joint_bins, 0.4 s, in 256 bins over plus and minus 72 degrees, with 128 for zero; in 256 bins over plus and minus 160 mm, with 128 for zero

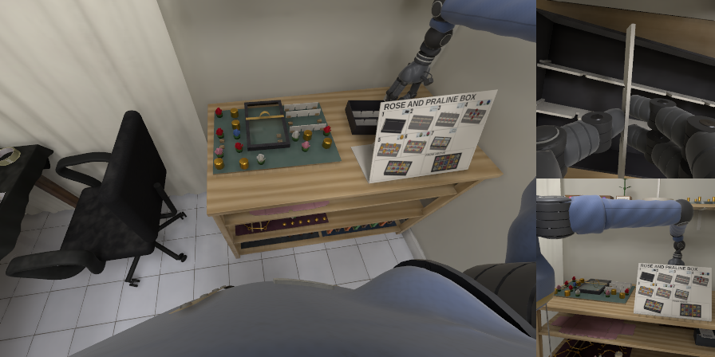R joints 99 51 -118 60 -77 20 5, 852 -649 104, -6 9 -99, -8 99 9, 0, tips 0 -10 176, 15 9 178, -15 9 178. Torso joints 704. Base. Head -6 57. Camera 127 -16 716, 54 -5 -84, -10 -99 -1

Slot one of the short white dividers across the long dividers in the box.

126 128 127 117 127 131 132 0 128 128 128 128 128 128 128 128 128 128 128 128 128 128 128
